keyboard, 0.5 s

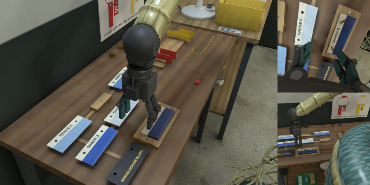R 12 507 548, 0 100 1, 90 1 -44, 76. Camera 580, 2 61 79, 100 -3 0

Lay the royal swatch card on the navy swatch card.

> a94 f6 s50 q1
